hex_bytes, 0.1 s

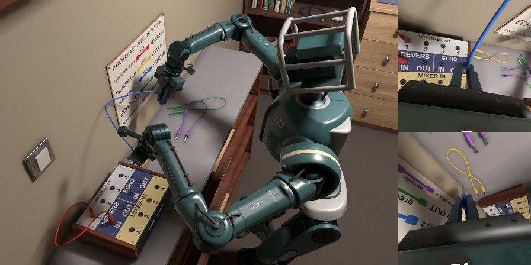R -149 864 1092, -35 93 -12, 68 17 -71, 13. L -206 858 791, -41 82 39, 48 -17 86, 13. Base. Camera 1078, 0 69 72, 100 1 0

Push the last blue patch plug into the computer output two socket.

6F786F863794731883FEE8456A681583D8268B2FFF800800800
